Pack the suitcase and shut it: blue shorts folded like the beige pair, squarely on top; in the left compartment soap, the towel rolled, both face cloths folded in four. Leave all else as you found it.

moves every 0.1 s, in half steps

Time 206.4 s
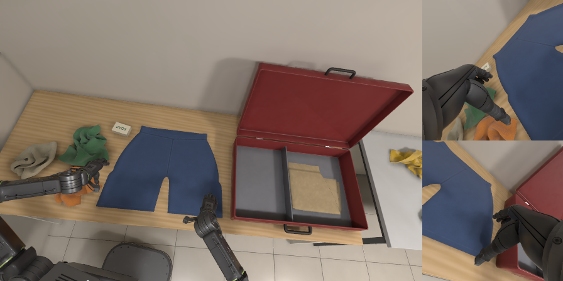C563 R522757294500600500522500598081t513490603i518589604m503590605r489590602l476588586e555721205 L406750326500600500478500402080t513510603i518411604m503410605r489410602l476412586e329699279

R499498499 L499498499
R499494499 L499494499
R499484499e499484501 L499484499e501486501
R499468499e500468500 L499470499e501470501
R499452499e499454501 L499452499e501454501
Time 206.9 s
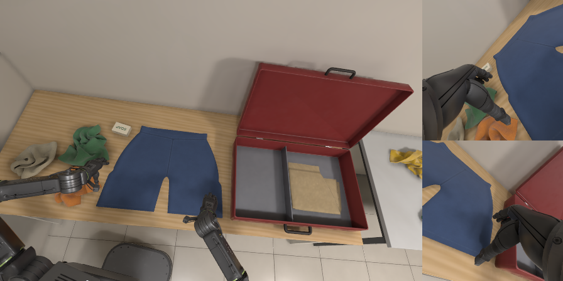C563 R522755294500600500522500598081t513490603i518589604m503590605r489590602l476588586e555719205 L406748326500600500478500402080t513510603i518411604m503410605r489410602l476412586e329697279

R497438497e500444503 L499438499e501446499
R499436499e500444503 L499436499e501446499
R499442499e500446503 L499442499e500448500
R499446499e501448501 L500446497e501448501
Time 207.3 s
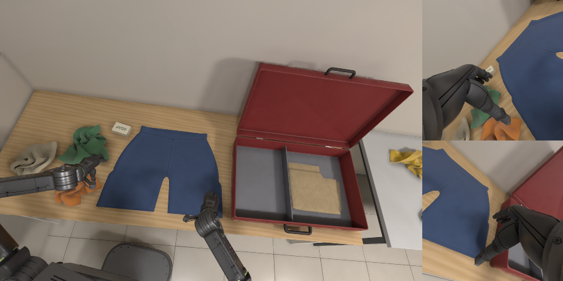C563 R522745294500600500522500598081t513490603i518589604m503590605r489590602l476588586e555711206 L406738326500600500478500402080t513510603i518411604m503410605r489410602l476412586e329688279

R499448499e500446500 L500448497e501448501
R500446497e500448500 L499446496e500448500
R500446497e500446500 L497446497e500448500
R500446497e500446500 L497448497e501448501
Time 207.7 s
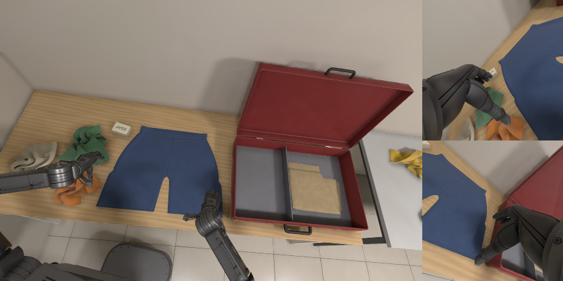C563 R522737294500600500522500598081t513490603i518589604m503590605r489590602l476588586e555702206 L406730326500600500478500402080t513510603i518411604m503410605r489410602l476412586e329680279

R499448499e500446503 L499448499e501448501
R499448499e500448503 L499448499e501448501
R499448499e500448503 L499448499e501448501
R497454497e500448500 L499454499e500450503
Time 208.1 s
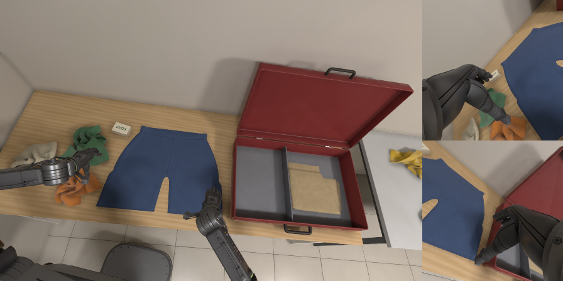C563 R522728294500600500522500598081t513490603i518589604m503590605r489590602l476588586e555694206 L406722326500600500478500402080t513510603i518411604m503410605r489410602l476412586e329671279

R497466497e500456500 L499468499e501458504
hold
hold
hold
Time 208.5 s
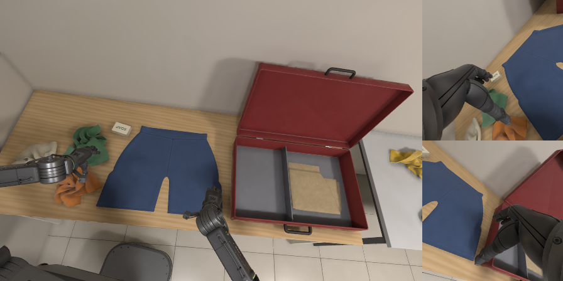C563 R522724294500600500522500598081t513490603i518589604m503590605r489590602l476588586e555688205 L406718326500600500478500402080t513510603i518411604m503410605r489410602l476412586e329666279

hold
R540496502500514500500
R579496506500528500500
R613496510500540500500
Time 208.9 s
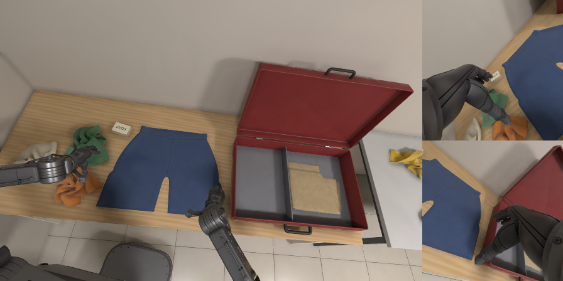C563 R527724295500600500527500596081t513490603i518589604m503590605r489590602l476588586e555690205 L406718326500600500478500402080t513510603i518411604m503410605r489410602l476412586e329666279

R625498512501544499500
R627498514501546499500
R628496512500546497500
R627496511500546497500
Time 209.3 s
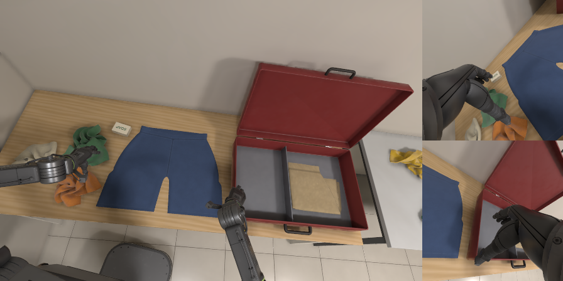C563 R547724297499600500550501587081t513490603i518589604m503590605r489590602l476588586e555692204 L406718326500600500478500402080t513510603i518411604m503410605r489410602l476412586e329666279

R627494511500546497500e498482515
R627496511501548499500
R628496512501548499500
R627496514501546499500
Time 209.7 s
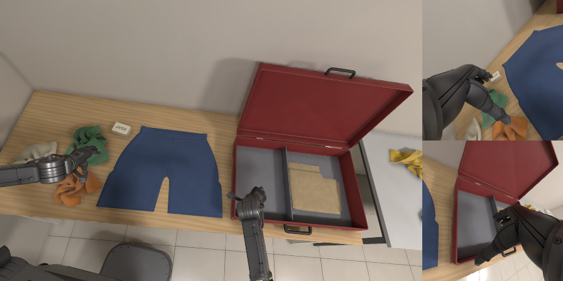C563 R568724299499600500571501571081t513490603i518589604m503590605r489590602l476588586e555689206 L406718326500600500478500402080t513510603i518411604m503410605r489410602l476412586e329666279

R627496514500546497500
R627496514500546497500
R625494512500546497500
R625494512500546497500
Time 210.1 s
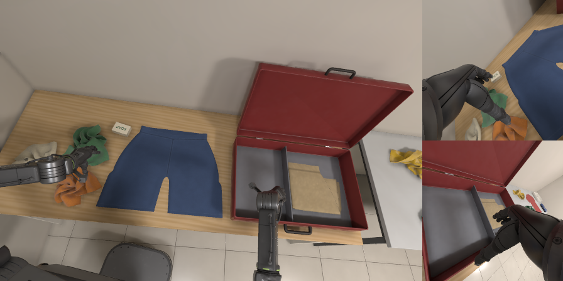C563 R589724301498600500586501551081t513490603i518589604m503590605r489590602l476588586e554685214 L406718326500600500478500402080t513510603i518411604m503410605r489410602l476412586e329666279

R625494512502546496500
R627496514502546496500
R621496513502544496500
R585496509500532497500
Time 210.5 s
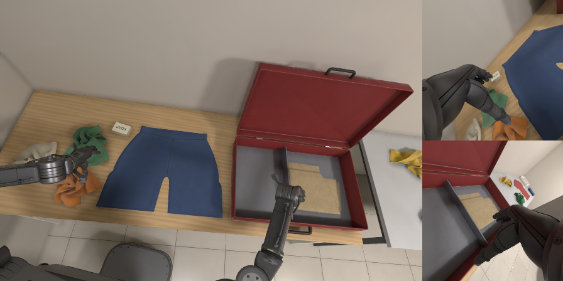C563 R610723303498600500596502528081t513490603i518589604m503590605r489590602l476588586e550683230 L406718326500600500478500402080t513510603i518411604m503410605r489410602l476412586e329666279

R544496506
R514496501502508496500 L497498497
hold
hold
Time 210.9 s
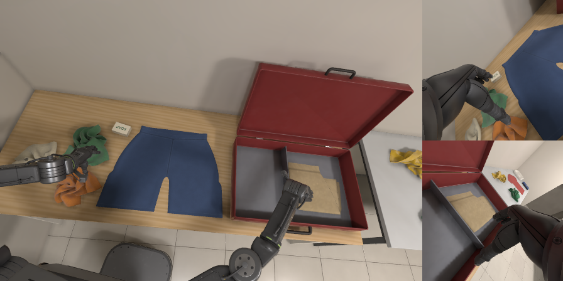C563 R616723304499600500598501520081t513490603i518589604m503590605r489590602l476588586e547684238 L406718326500600500478500402080t513510603i518411604m503410605r489410602l476412586e329666279

hold
R466504493499488499500t500505501i500495501m500494500r500495500l500496502
R435512486499474499500t500511501i500489501m500489500r500489500l500492504
R409516478500464500500i500488501m500488500r500488500l500492504
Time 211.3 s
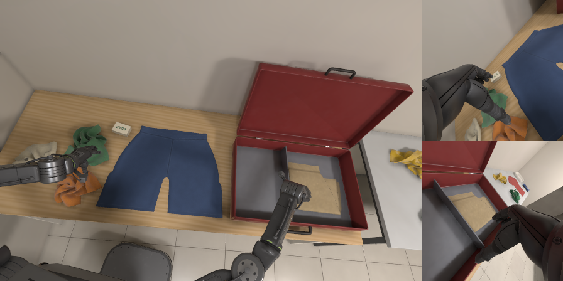C563 R612724303501600500597500525077t513494604i518584605m503584605r490585602l476584588e549684232 L406718327500600500478500402080t513510603i518411604m503410605r489410602l476412586e329666279

R399518473501460501500t500512500i500488500m500488500r500488500l500494503
R395518474501460501500t500503500i500499500m500499500r500494500l501495502e524518408
R395520477501460501500t500515500i500493500m500496500r500494500l501493502
R396520479500460503500t500504500i500497500m500496500r500497500l500498501
